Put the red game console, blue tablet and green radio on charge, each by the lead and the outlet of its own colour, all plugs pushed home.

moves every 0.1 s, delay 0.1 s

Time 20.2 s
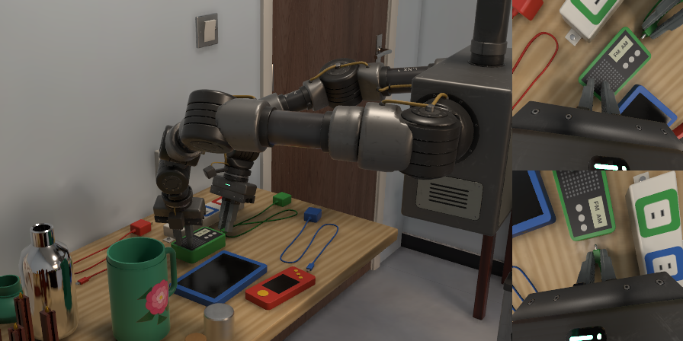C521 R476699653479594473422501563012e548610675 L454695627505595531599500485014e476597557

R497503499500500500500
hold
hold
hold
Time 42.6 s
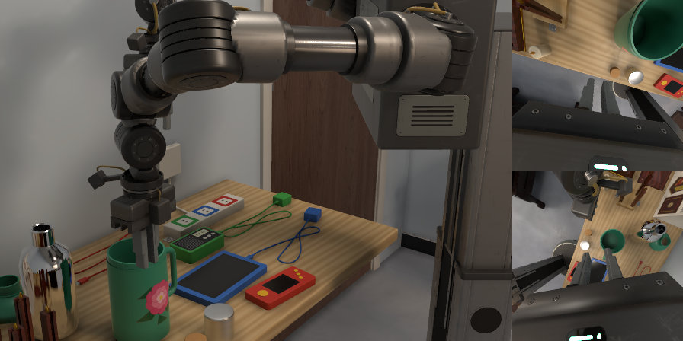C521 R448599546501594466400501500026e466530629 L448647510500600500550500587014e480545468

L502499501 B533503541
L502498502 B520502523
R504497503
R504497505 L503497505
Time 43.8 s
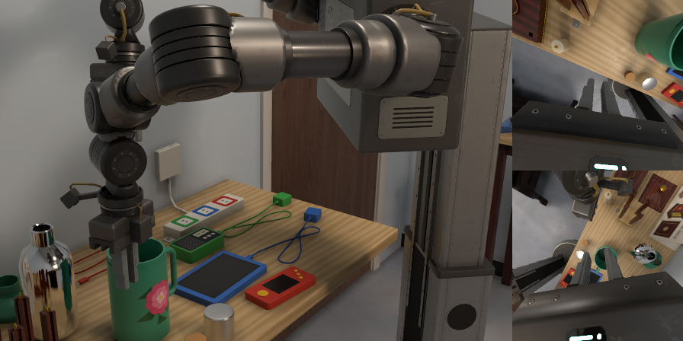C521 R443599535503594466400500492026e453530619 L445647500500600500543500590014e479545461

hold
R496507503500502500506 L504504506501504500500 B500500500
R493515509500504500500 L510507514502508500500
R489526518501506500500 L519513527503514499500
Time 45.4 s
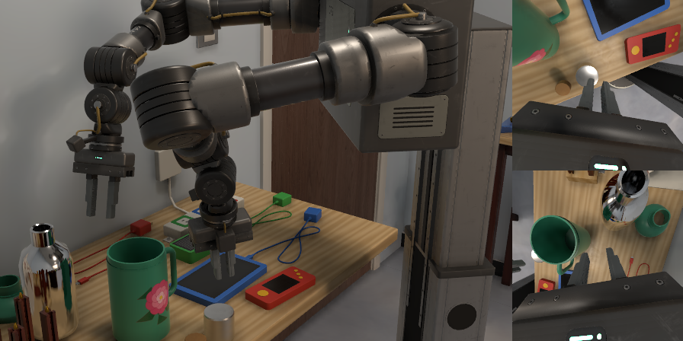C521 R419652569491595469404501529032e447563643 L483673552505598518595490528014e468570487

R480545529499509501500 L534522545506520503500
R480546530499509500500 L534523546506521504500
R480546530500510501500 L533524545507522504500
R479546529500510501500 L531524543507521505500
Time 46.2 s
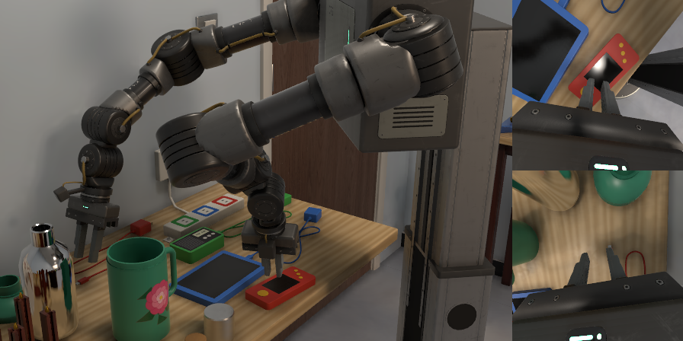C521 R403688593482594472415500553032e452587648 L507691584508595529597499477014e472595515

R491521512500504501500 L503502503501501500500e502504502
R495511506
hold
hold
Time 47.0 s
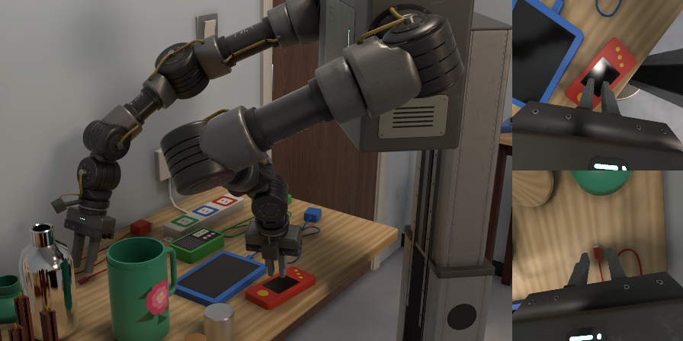C521 R399696597480594472418500557032e455594645 L508692586508595530597500475014e474599515

R501503499500501500500 L500504499
R502506499500502500492 L500509499
R503510499500503500500 L501514499499500501500
R502512499500503500500 L501515500
R501512500 L501513500
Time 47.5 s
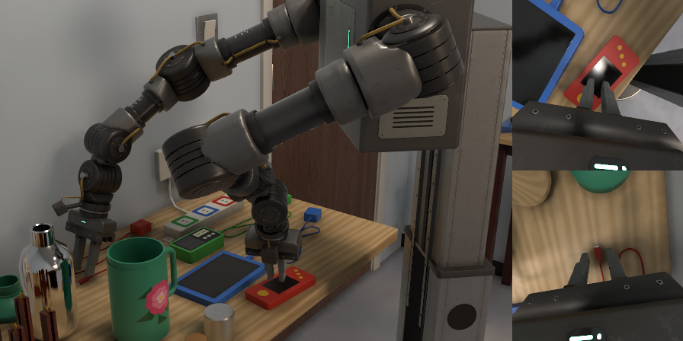C521 R400698597480594473419500559028e455596645 L508695585508595530597500475014e475601515

R500510500 L500509500e506511495
R500506500 L500507500e507513493
R501503499500500500476 L500507500e507513493
R500501501 L500508500500499500500e505509496
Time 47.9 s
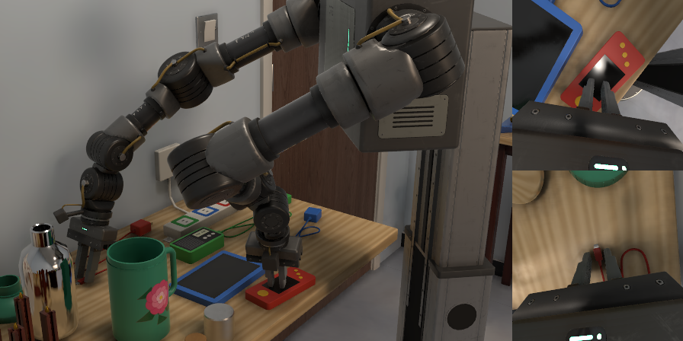C521 R400702596480594473420500560017e457599642 L508698586507595530597500475014e477606514

L500509500
hold
hold
hold
hold
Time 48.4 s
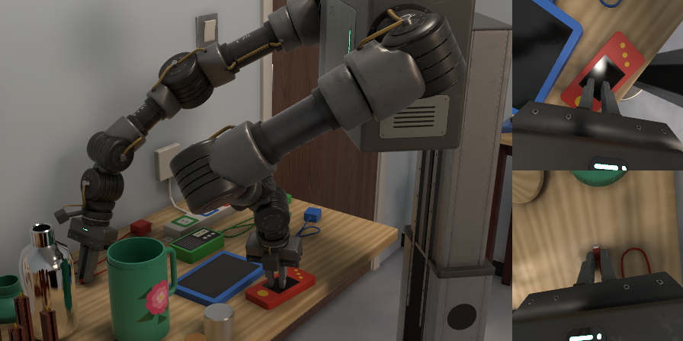C521 R400702597479594473420500560012e457599642 L508698586507595530597500475014e478606513

R499501500
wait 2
R499498501
R499494501
R501488501
R505483500 L500509500500500500500
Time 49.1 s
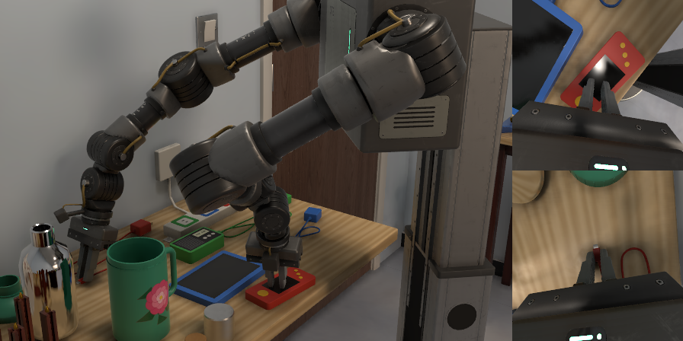C521 R400701597479594473420500560012e456597644 L508698586507595530597500476014e478606513

R514478501
R525476502
R536477504
R543482504
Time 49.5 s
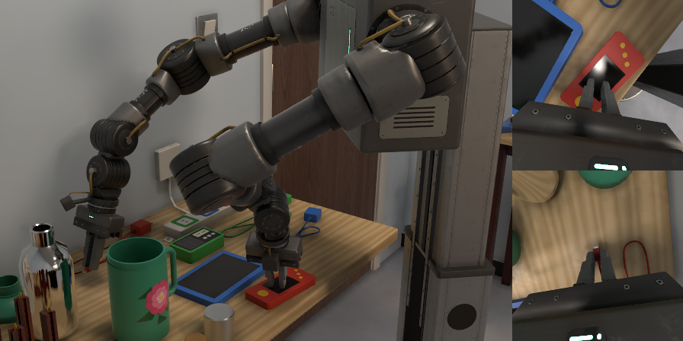C521 R405693597479594473420499560012e455592653 L508698586507595530597500475014e478606513

R548488504499501499500
R551493504
R552498504500502499500e508501523
R552500504e508503519
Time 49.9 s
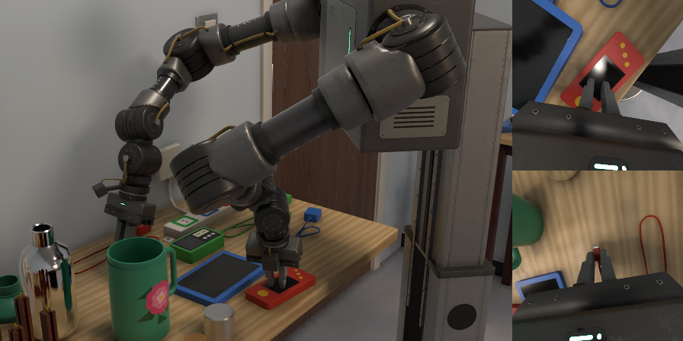C521 R424687599479594473421500561012e457590668 L508698586507595530597500475014e478606513

R552501504500502499500e508506516
R553502505e509508515
R552501505500502500500
R548500504500502500500
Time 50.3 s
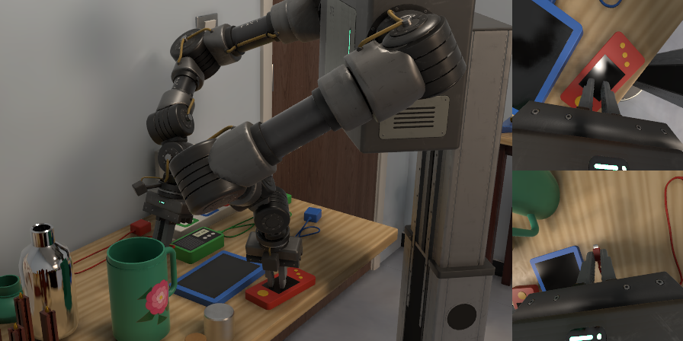C521 R445687600479594474422500563012e460592675 L508698586507595530597500475014e477606513

R533501503
hold
hold
hold
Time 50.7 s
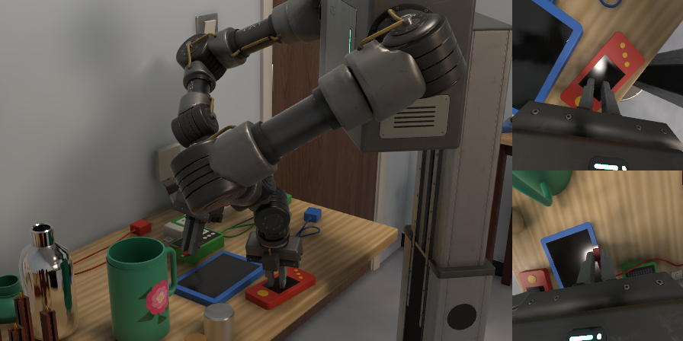C521 R459687601478594474424500565012e463595677 L508698586507595530597501475014e478606513

R499500500
L500509499
L499509499 B499500498
R500500502 L498509498500499500500 B498500495
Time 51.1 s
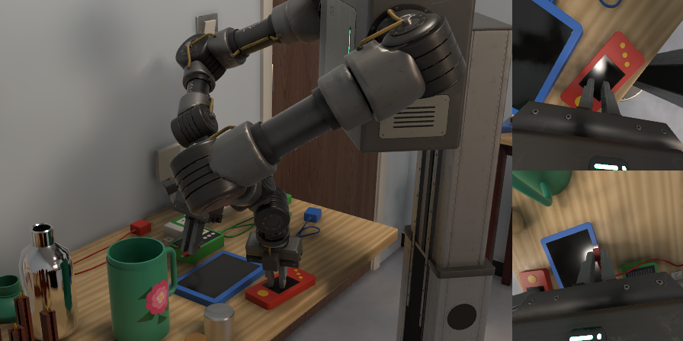C521 R459687601478594474424500565012e463595677 L508698586507595530597500475014e478606513

R500500504500501500500 L497509498 B497500492
R501500505 L496509498 B497500490
R501501505500501500500 L495509498500499500500 B496500488
R500501505500501500500 L494509497500498500500 B494500486
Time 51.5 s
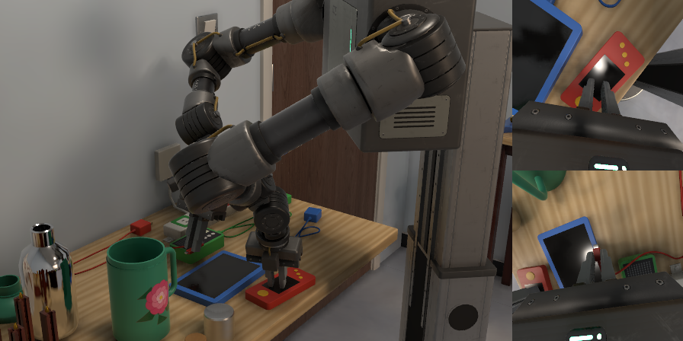C521 R461687605477594475426500567012e466595680 L508698586507595530597501474014e477606514

R500501506500502500500 L493509496500498500500 B493500484
R501500505 L492509496500497500500 B493500482
R501500504 L492509496500497500500 B493500481
R500500504 L491509494500496500500 B492500479
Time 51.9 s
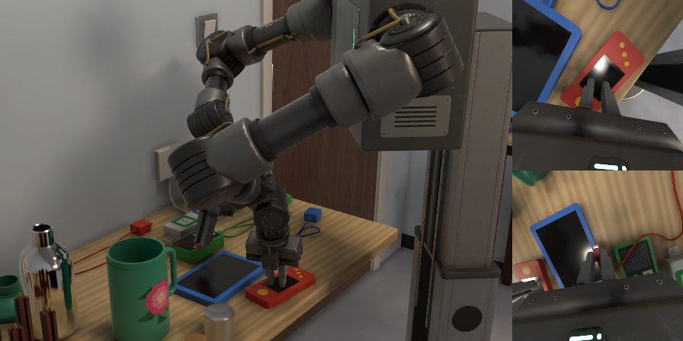C521 R465687612475594477430500572012e475595686 L508698587508595529596501473014e476605516

R500500504499501499500 L490509493501496500500 B491500478
R501500503 L489509492501496500500 B491500476
R501501503500501500500 L489509492500496500500 B491500476
L489509491500496500500 B491500476
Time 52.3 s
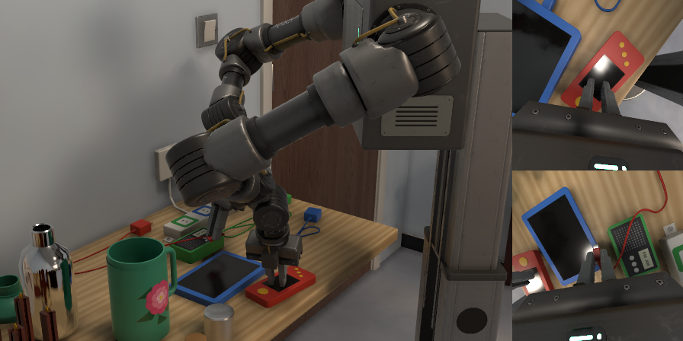C521 R473687621474594478437500577012e489595695 L508698588508595529596501472014e475604518

R499501502 L488509491500495500500 B490500475
L488509490501495500500 B490500475
R500500501 L488509491501495500500e500501487 B490500475
L489509490500495499500 B491500477
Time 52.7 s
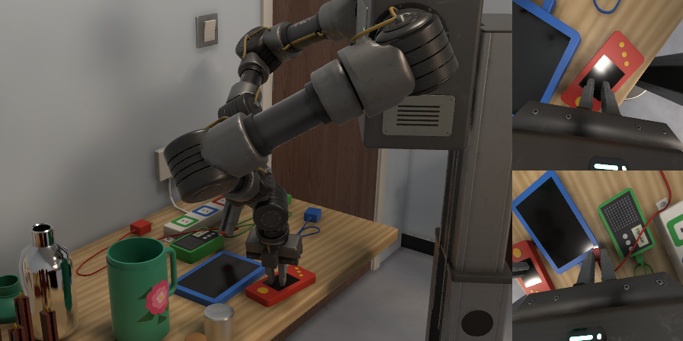C521 R479687628472594480442500581012e499595700 L508698588508595529596501471014e474604519

R499501500 L489509490500495499500 B491500477
L490509490500495500500 B492500478
R498501499 L490509490501495500500 B492500479
R498500499 L490509490500495500500 B493500480
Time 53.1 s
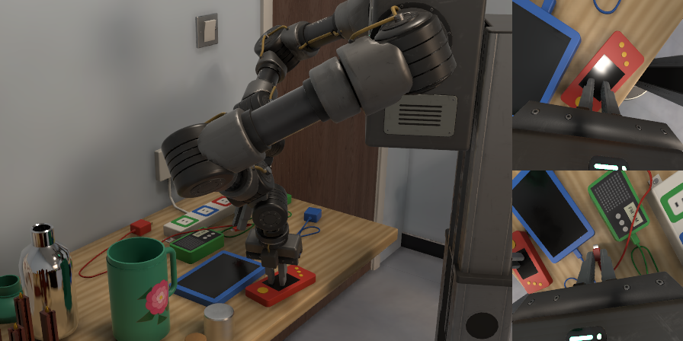C521 R487687634471594482448500585012e513595705 L508698588508595529596500471014e473602521

R498500498500499500500 L491509491500495500500 B493500482
R497500497 L492509491500496500500 B494500484
R497501497 L492509491500496500500 B495500487
R497500496500499500500 L493509491500496500500 B496500489
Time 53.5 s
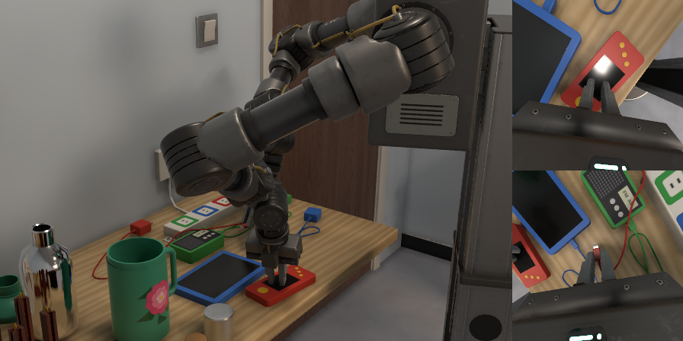C521 R492687637470594483451500587012e520595707 L508698588508595530596500472014e472602521

R497501496 L494509491500496500500 B496500492
R496500496500499500500 L495509491 B497500494
R496501496500499500500 L497509491499498500500 B499500496
R496500496 L498509490498498500500
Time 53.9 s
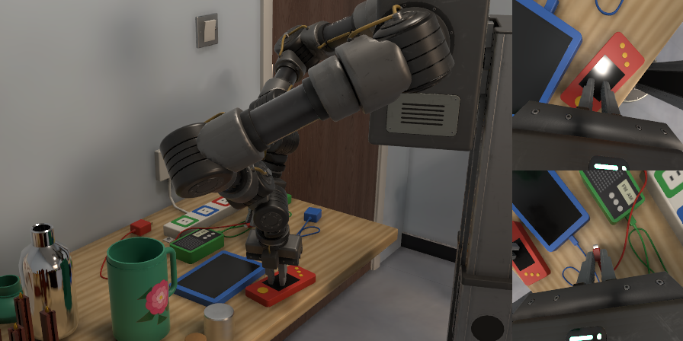C521 R493687638470594483452500588012e524595707 L508698588508595531596501474014e472602519

R496501496500499499500 L498509491
R497500496500498499500 L498509492
R498500497500499500500 L499509494499499500500
R499500498 L499509494
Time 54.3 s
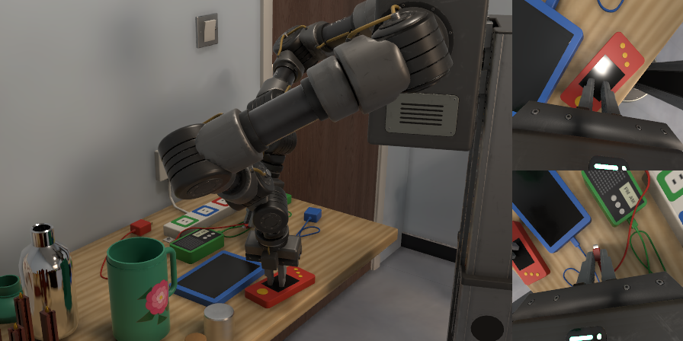C521 R492687637471594483450500587012e523595706 L508698587508595531597500475014e472602518

R499500499500500500500
hold
hold
R500500499 L499500499500500500500
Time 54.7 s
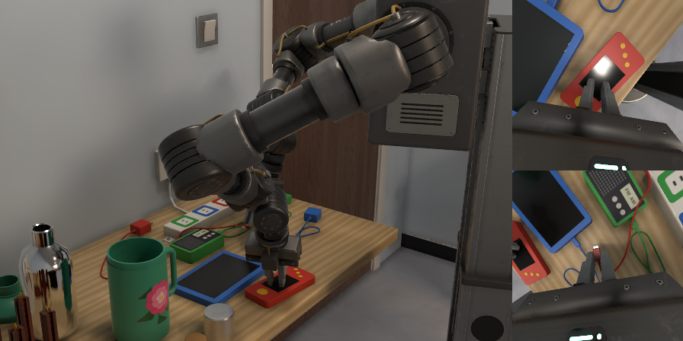C521 R492687636470594483450500587012e523595706 L508698587508595531597500475014e472602518

R505498495500498500500 L499501499
R511496490500497500500
R521494483500494500500 L501502500
R531493476500492500500 L501503500
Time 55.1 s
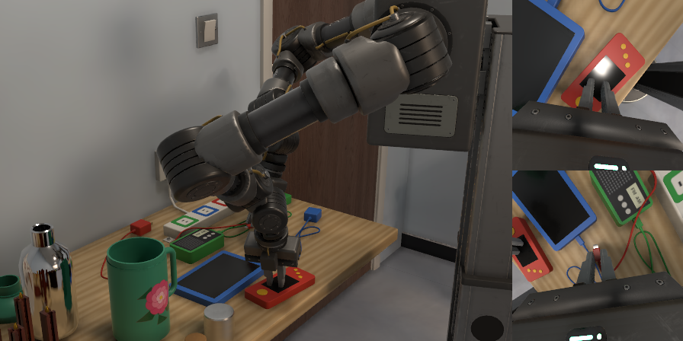C521 R495686634471594482448500585012e522595706 L507698587508594532597500475014e472602517

R537493471501491500500
R538496469501491499500
R538500469500490499500
R539505469500491499500e491519473
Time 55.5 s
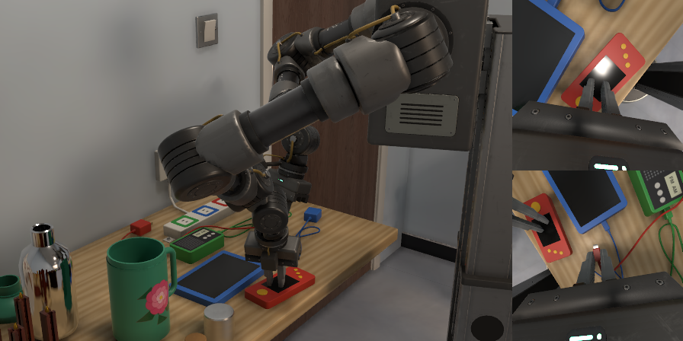C521 R509684622474594479438500578012e519599700 L507698587507595532597501476014e472602517

R537511471500492500500e496523473
R535517472500494500500e502528474
R527523478500496500500e512529484
R521526484e517528491
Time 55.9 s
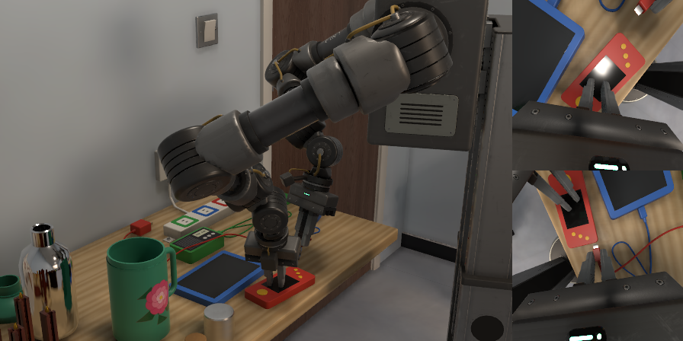C521 R523689611476594477430500572012e518608690 L507698587507595532597501476014e472602517

R513525490500499500500
R507520495
R502515498
R500511500
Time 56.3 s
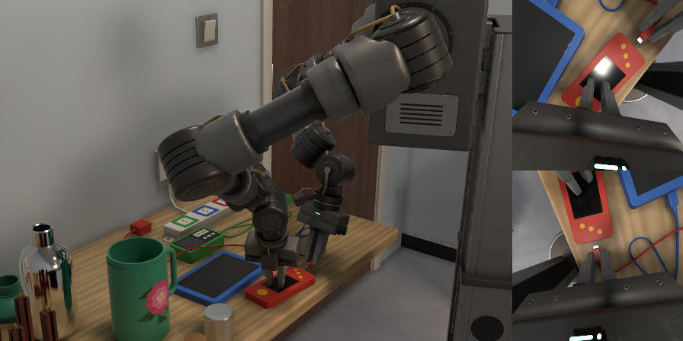C521 R528698607476594477429500570012e524617687 L507698587507595531597501476014e472602517

R500508500
R500505500
R500503500
hold
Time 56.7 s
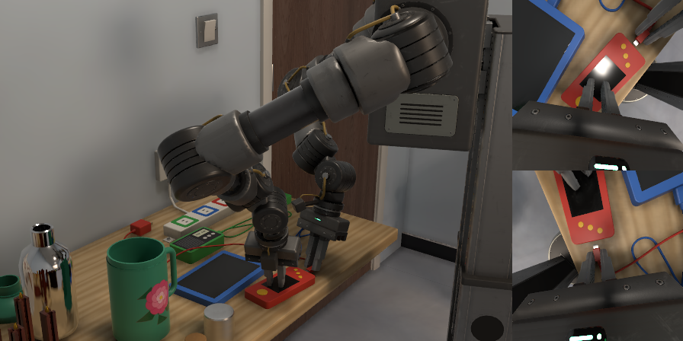C521 R528701607476594476429500570012e525618687 L507698587507595531597501476014e472602517

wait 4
R500500499
R499500498499500500500
R498500497
R497500496
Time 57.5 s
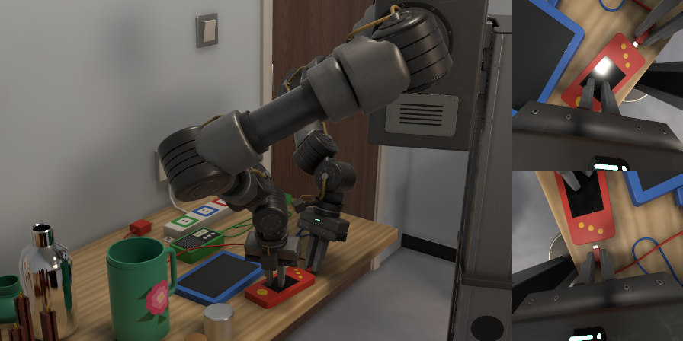C521 R528701607476594476429500571012e526618687 L507698587507595532597501476014e472602517

R496499495
R496499495
R495499495
R493499494
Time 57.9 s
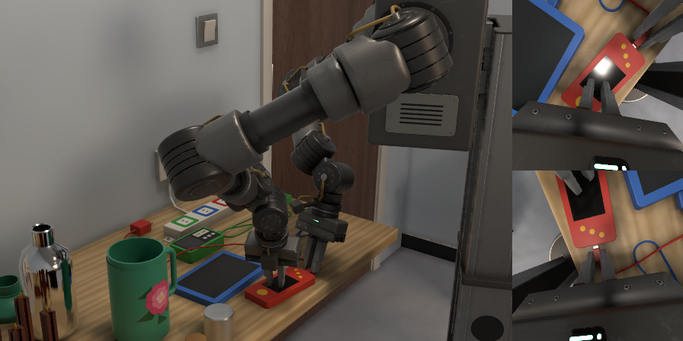C521 R527701606477594476429500570012e525618686 L507698587507595531597501476014e472602517

R492499492
R492498492
R493498493 L501503502
hold
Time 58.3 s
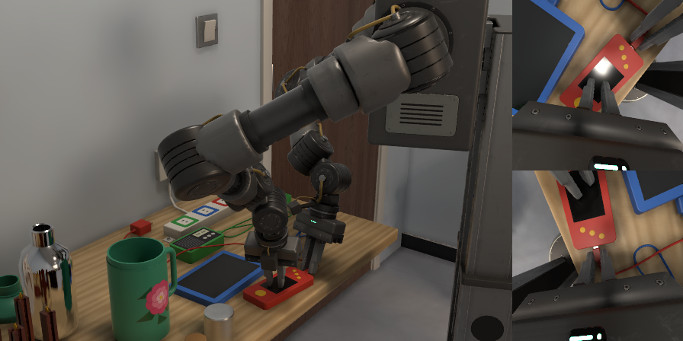C521 R526701604477595477429500570012e523618684 L507698586507595531597501475014e472602517

hold
R497498496
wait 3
R496498495
R496499495
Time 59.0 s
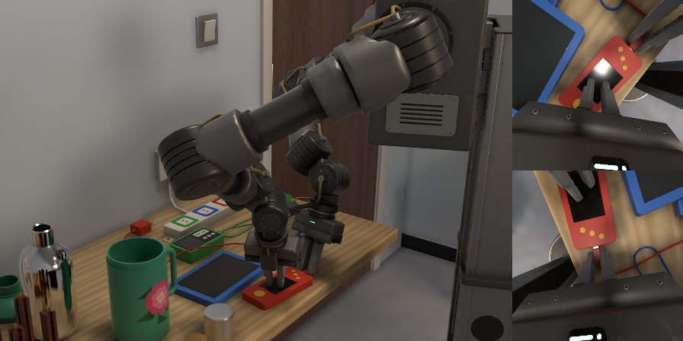C521 R525701604477595477429500570012e523618683 L507698586507595531597501475014e472602518

R495499494
hold
hold
R496499495
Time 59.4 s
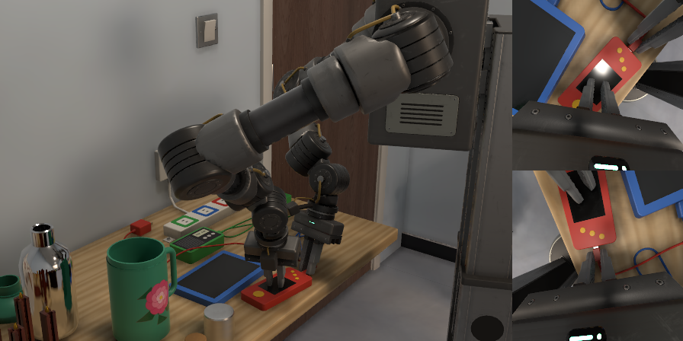C521 R525701604477594477429500570012e523618683 L507698586507595531597501475014e472602518

hold
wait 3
L501504501
R498499497 L501506501
R499499498 L501507501
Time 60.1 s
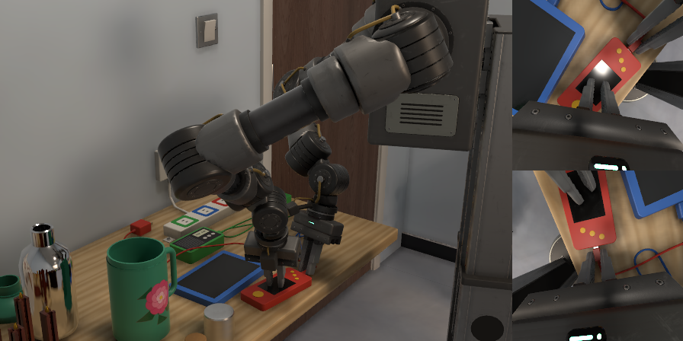C521 R525701603477594477429500570012e523618683 L507698587507595531597501475014e472602517

R501499501 L501508501
R504499503 L501509501
R506499506
R507499507
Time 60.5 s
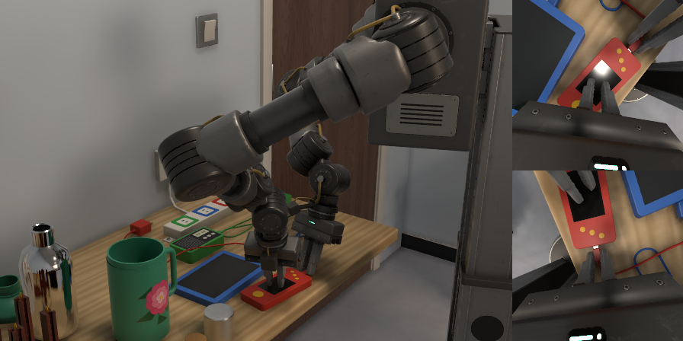C521 R525701604476594476429500570012e524619684 L507698587507595532597501475014e472602517

R507500509
R506501508
R504501506
R503501504
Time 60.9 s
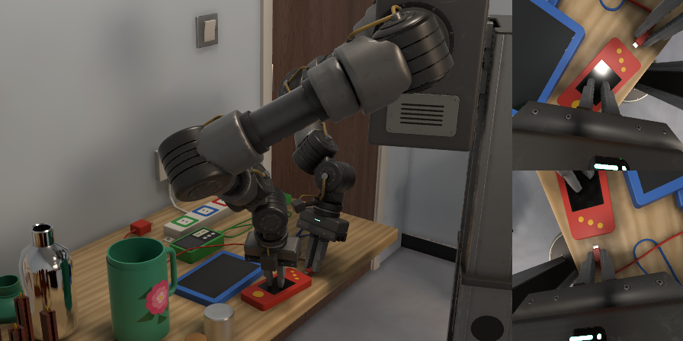C521 R528701607476594476429500570012e526618688 L507698587507595531597501475014e472602517

hold
hold
hold
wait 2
R498500499
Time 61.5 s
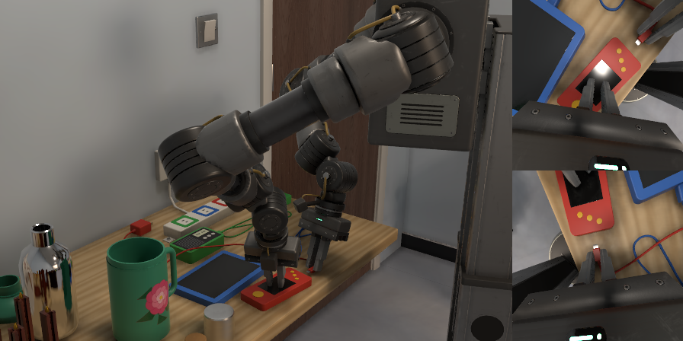C521 R529701607476594476429500570012e527618689 L507698587507595531597501475014e472602517

R496500498500501500500
R494500496
R493500495
R494500495
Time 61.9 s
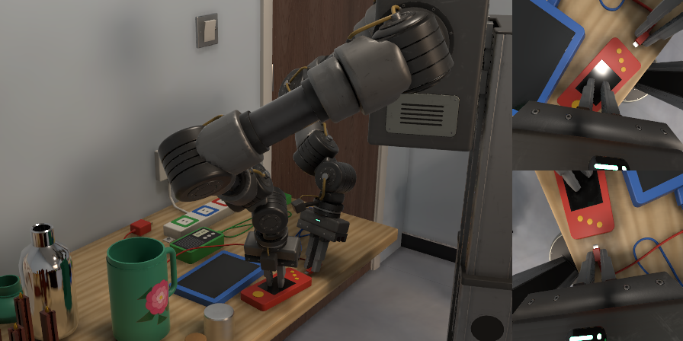C521 R528701606476594476430500571012e526619687 L507698587507595531597501475014e472602517

R496500497
R498500499
hold
hold
hold
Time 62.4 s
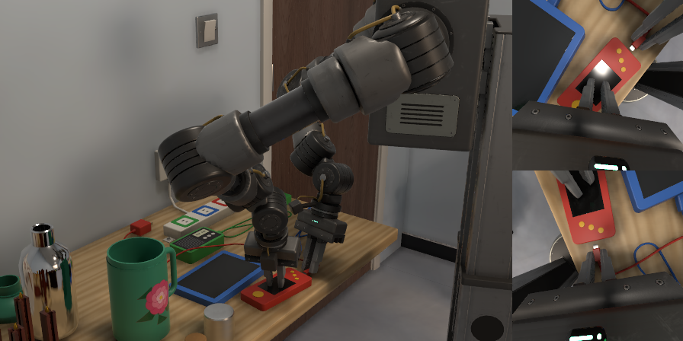C521 R526701605476594476430500571012e525619686 L507698587507595531597501475014e472602517

hold
R499501500
hold
R498500499
R497500498
R495500497501500500500
R495500496
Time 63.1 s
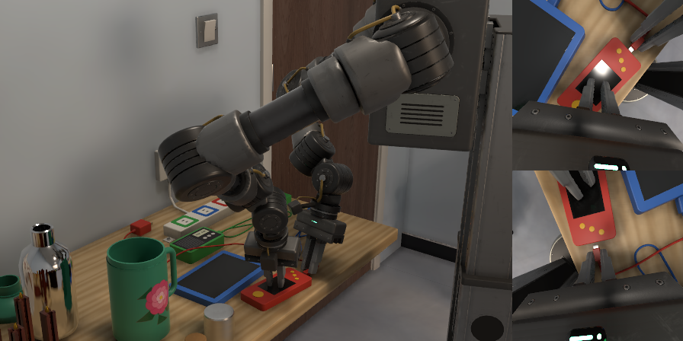C521 R526701604476594476430500571012e525619685 L507698587507595531597501475014e472602517

R495499496
R494499495
R493499494
R491499492
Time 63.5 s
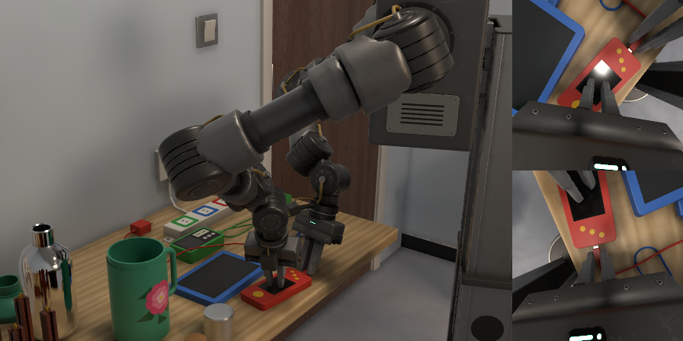C521 R525701603477595478430499571012e523619682 L507698587507595531597501475014e472602517

R491498491
R491498491
hold
hold
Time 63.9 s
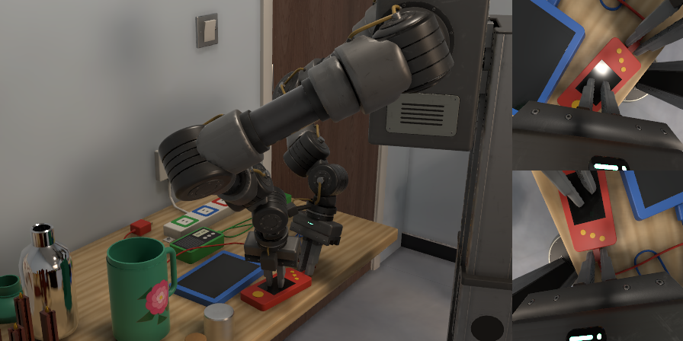C521 R524701603477595478429499571012e522619681 L507698586507595531597501475014e472602517

R495498495
R497498497498500502514
hold
R497498497498500501500
hold
